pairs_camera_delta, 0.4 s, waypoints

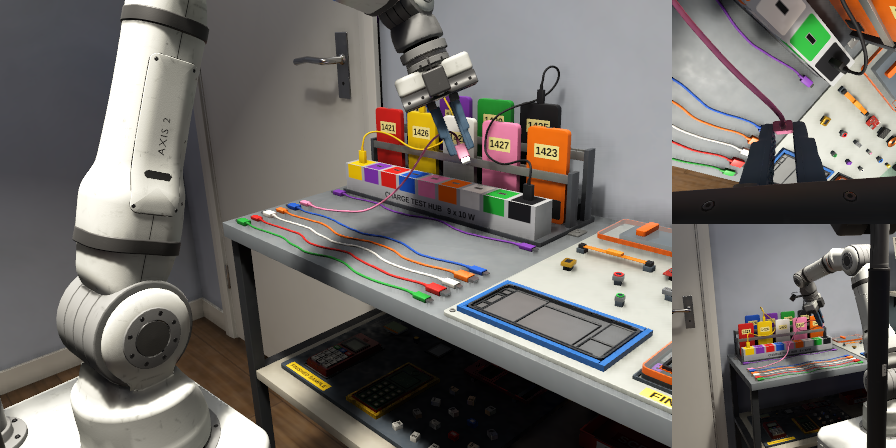R 182 -117 933, 37 92 7, 92 -36 -18, 15. Base. Camera 1152, -7 -94 -34

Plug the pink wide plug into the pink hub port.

position x=-18 y=-46 z=+55 rotation rx=+22.1 ry=+13.9 rz=+2.5 grip=-15 | base forward=+0 left=+0 turn_left=+0.0
